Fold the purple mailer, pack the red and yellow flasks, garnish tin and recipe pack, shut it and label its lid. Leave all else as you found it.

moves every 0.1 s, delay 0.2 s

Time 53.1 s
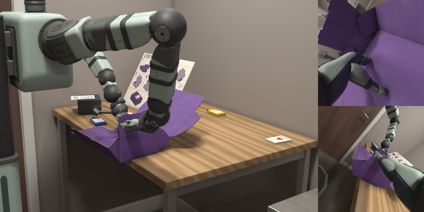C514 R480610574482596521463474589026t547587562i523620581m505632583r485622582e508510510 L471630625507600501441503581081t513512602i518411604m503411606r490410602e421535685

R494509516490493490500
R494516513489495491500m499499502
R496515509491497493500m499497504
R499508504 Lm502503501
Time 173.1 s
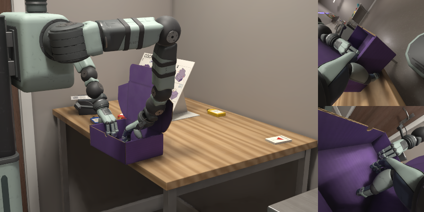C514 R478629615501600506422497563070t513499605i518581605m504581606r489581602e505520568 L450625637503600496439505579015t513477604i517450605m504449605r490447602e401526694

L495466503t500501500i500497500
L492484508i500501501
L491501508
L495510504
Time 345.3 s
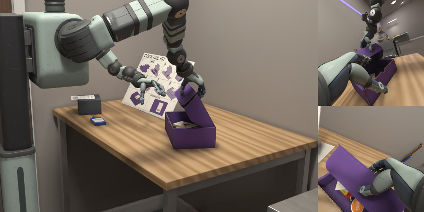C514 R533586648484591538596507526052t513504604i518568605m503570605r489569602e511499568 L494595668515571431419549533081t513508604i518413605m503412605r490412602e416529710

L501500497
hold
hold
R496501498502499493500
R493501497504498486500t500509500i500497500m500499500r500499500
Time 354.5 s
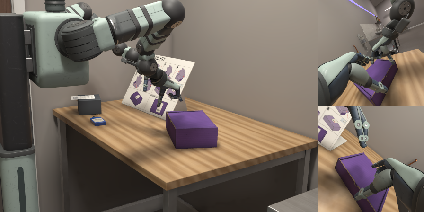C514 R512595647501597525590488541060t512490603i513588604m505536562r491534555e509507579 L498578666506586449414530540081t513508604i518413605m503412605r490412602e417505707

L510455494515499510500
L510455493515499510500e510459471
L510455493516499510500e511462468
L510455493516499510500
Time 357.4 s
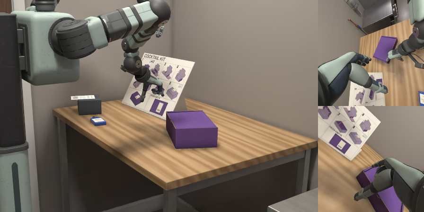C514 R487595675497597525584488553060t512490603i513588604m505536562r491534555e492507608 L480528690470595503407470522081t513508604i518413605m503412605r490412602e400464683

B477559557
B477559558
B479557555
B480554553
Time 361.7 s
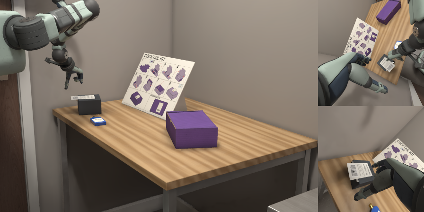C514 R401595730489597523560488579060t512490603i513588604m505536562r491534555e431507669 L389528742471595492405470487081t513508604i518413605m503412605r490412602e318464707

R493504500507512513500t501510501i500489501
R492505499507512513500t500511500i500489500
R490505499507512513500t500511500i500490500
R489505499507512513500t500511500i500490500
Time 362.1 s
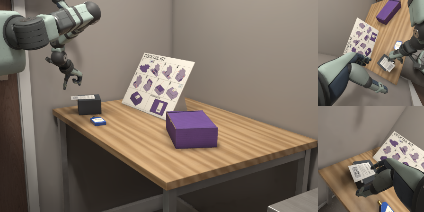C514 R398596731477591535574493567043t513501605i513576605m505536562r491534555e432512669 L389528742471595492405470487081t513508604i518413605m503412605r490412602e318464707

R488505500507512513500t500511500i500490500
R488505500507512513500t500507500i500496500
R488505499506512513500t500510499i501490499m500500499r500500499
R488505499506512513500t500497500i500499500m501500500r500500501
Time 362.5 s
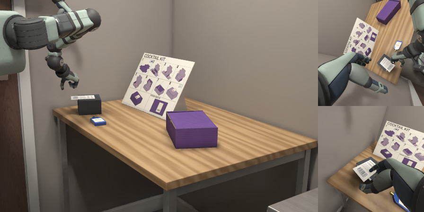C514 R393599732467581549585503552025t513513605i513565605m505536562r491534555e431519671 L389528742471595492405470487081t513508604i518413605m503412605r490412602e318464707

R488505499506512513500t500499500i500497500r500500501
R489505499506512513500t500501500m500500501
R490505500506512513500t501514498i501488498m500500499r500500499
R491505500506512513500t502529492i503474491m500500497r500500497e498522500
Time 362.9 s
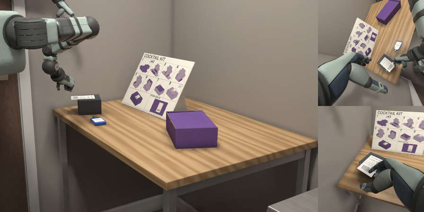C514 R388601732462568562592517536022t513515604i513561605m506536562r491534556e429527673 L389528742471595492405470487081t513508604i518413605m503412605r490412602e318464707

R491505500507512514500t500499500i500502500m500500501r501500500
R493505499506512513500t499490502m500500502r500500501
R493505499506512513500i498515504
R494504500506512513500
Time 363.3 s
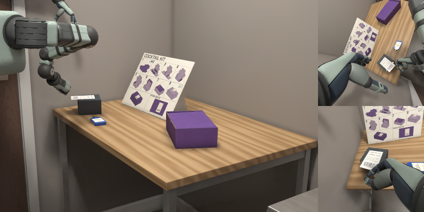C514 R384603733463552577591536520013t513521604i513558604m506536562r492534555e428536673 L389528742471595492405470487081t513508604i518413605m503412605r490412602e318464707

R495504500506512513500
R496504500506512513500
R497504500505512513500
R497504500505512514500
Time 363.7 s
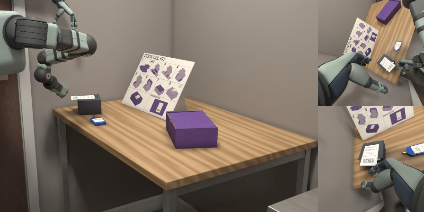C514 R383605734468540586586550508018t512518604i512560605m506536563r491534555e426544672 L389528742471595492405470487081t513508604i518413605m503412605r490412602e318464707

R498504500506513514500
R498503501506513513500
R498504501505512513500
R498503501505512513500
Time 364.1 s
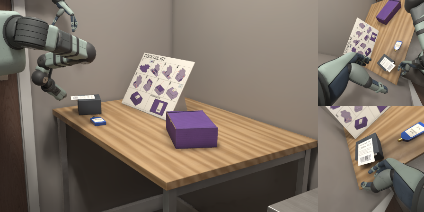C514 R382606735479527594574567497018t512518604i512560605m506536563r491534555e425552669 L389528742471595492405470487081t513508604i518413605m503412605r490412602e318464707

R499503501506512513500
R499503501506513514500
R499503501505513513500
R498503501505512513500
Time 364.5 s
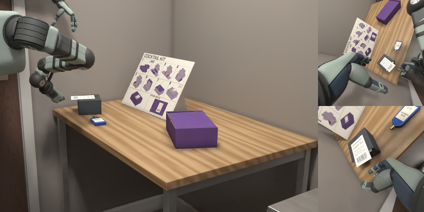C514 R382608737496515599556582490018t512518604i512560605m506536563r491534555e424557668 L389528742471595492405470487081t513508604i518413605m503412605r490412602e318464707

R497503501505512513500
R498502501505512513500
R497503502505513513500
R497503502505513513500
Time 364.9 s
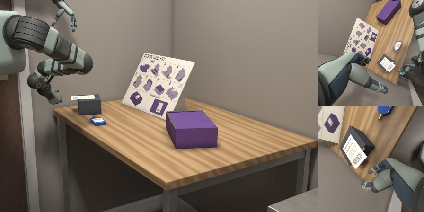C514 R382609738510509599538592488018t512518604i512560605m506536563r491534555e422561666 L389528742471595492405470487081t513508604i518413605m503412605r490412602e318464707

R496503502505513513500
R497502502505513512500
R496502501505513513500
R496503502505512512500
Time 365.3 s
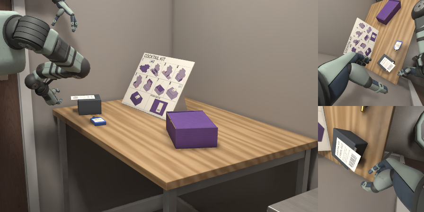C514 R382611739529505596518598489018t512518604i512560605m506536563r491534555e419565665 L389528742471595492405470487081t513508604i518413605m503412605r490412602e318464707

R498505504504511511500
R500507506504510509500
R501505503502506505500
R501501500501502502500
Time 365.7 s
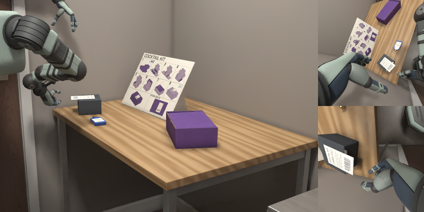C514 R381614741546505589499600495018t512518604i512560605m506536563r491534555e416567665 L389528742471595492405470487081t513508604i518413605m503412605r490412602e318464707

R500500499
hold
R502500499t500502500i500499500
R513502500t500505500i500496500
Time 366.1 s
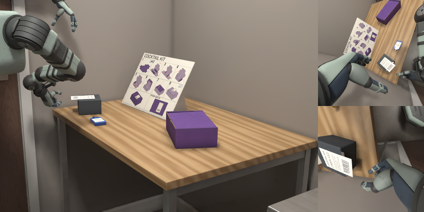C514 R381614741546505588498600495018t512518604i512560605m506536563r491534555e415567666 L389528742471595492405470487081t513508604i518413605m503412605r490412602e318464707

R524503501500501500500t500505500
R526503502t500505500i500496500e514492499
R522501502t500504500i500496500e512492499
R517500502t500503499e510493499
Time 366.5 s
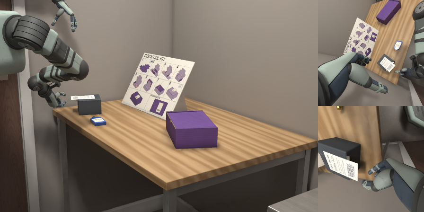C514 R390616742547505588498600495011t513523604i513557605m506536563r491534555e420565665 L389528742471595492405470487081t513508604i518413605m503412605r490412602e318465707

R514500502t502516495i503483495m500500498r500500498
R509499501t500501500i500498500m499500500r501500500
Rt500508498i501492497m500500499r500500499
Rt502516493i502486493m500500498r500500498
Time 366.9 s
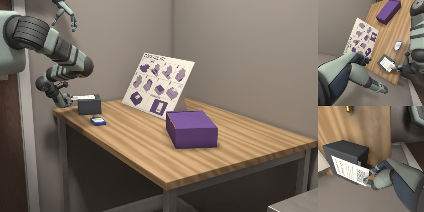C514 R396616743547505588498600495000t513530603i514547604m505536562r492534555e424562664 L389528742471595492405470487081t513508604i518413605m503412605r490412602e318464707

Rt500495502i499505502m500500501r500500501
Rt500493502m500500501
R502500498t499499501i495507503r500500501
R503501499t500506498i498502500m500500497r500500498
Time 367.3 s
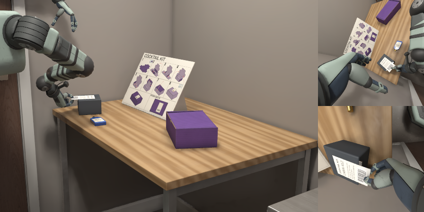C514 R396615743547505588498600496000t513529604i516543603m505536562r492534555e424562664 L389528742471595492405470487081t513508604i518413605m503412605r490412602e318464707

Rt500509498i500495499
R500498499t501507498i501495498r500500498
R496492498m500500497r500500498
R490484497t501506499r500500498 L500499498
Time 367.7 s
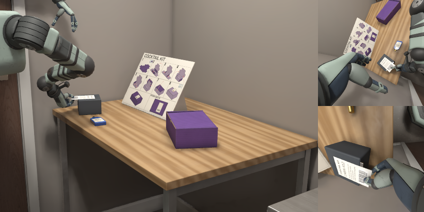C514 R397615743547505588498600496000t512532603i514543603m505536559r492534553e425562664 L389528742471595492405470487081t513508604i518413605m503412605r490412602e318464707

R481475496500500500500t500504499i500497499m500500497r500500498
R474470494t500502500m500500497r500500498
R484480496r500500498
R494493498i501496499m500500498r500500498
